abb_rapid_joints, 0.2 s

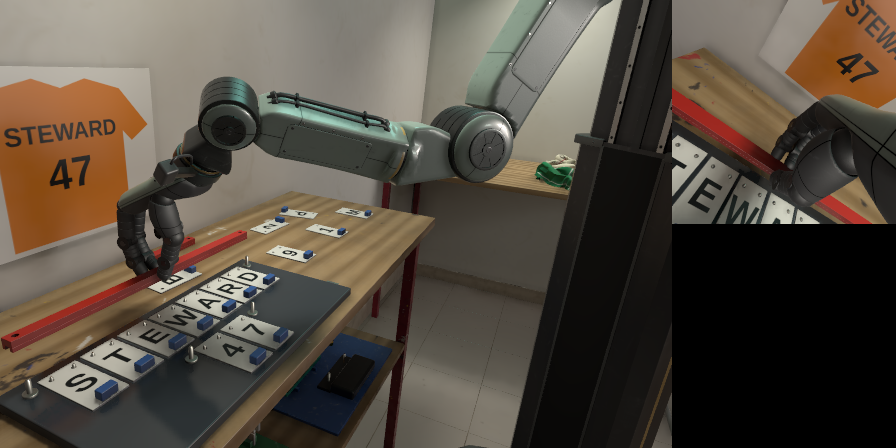R joints 4 22 81 -25 -75 44, 705 -111 85, 0 -1 -100, 69 -73 1, 12, tips 19 41 148, 31 72 150, 7 72 149, -13 51 67. Torso joints 787. Base. Camera 689 551 381, -35 -88 -33, -94 35 6
MoveAbsJ [3.7,21.7,80.5,-25.4,-74.7,43.5], vmax, fine, tool0;
g_MoveTo 11.6;
Set_thumb [19.1,41.2,147.7];
Set_index [30.9,71.6,149.8];
Set_middle [7.1,72.1,149.2];
Set_ring [-13.4,51.3,67.2];
Set_torso [787.1];
Set_base [0.0,0.0,0.0];

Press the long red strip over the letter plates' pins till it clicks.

MoveAbsJ [2.3,20.5,81.0,-25.5,-74.6,44.6], vmax, fine, tool0;
g_MoveTo 0.0;
Set_thumb [23.4,75.4,132.8];
Set_index [27.9,53.8,142.3];
Set_middle [7.2,56.5,141.2];
Set_ring [-13.4,51.0,67.4];
Set_base [-0.1,0.0,0.0];
